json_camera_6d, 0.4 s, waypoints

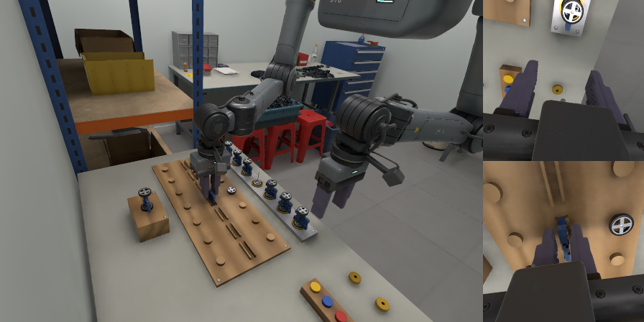R -89 82 695, -9 84 53, 85 -22 49, 20. L 194 99 552, -9 84 53, 84 -22 49, 60. Base. Camera 481, 9 -84 -53
{"right": {"position": [-0.089, 0.082, 0.695], "rotation": [-0.525, -0.496, 0.691, 0.846, -0.219, 0.486], "gripper": 0.020}, "left": {"position": [0.194, 0.099, 0.552], "rotation": [-0.527, -0.494, 0.692, 0.845, -0.215, 0.489], "gripper": 0.060}, "base": [0.000, 0.000, 0.000]}

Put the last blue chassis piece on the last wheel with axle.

{"right": {"position": [-0.089, 0.083, 0.695], "rotation": [-0.525, -0.496, 0.691, 0.846, -0.219, 0.485], "gripper": 0.007}, "left": {"position": [0.194, 0.099, 0.552], "rotation": [-0.527, -0.494, 0.692, 0.845, -0.215, 0.489], "gripper": 0.060}, "base": [0.000, 0.000, 0.000]}
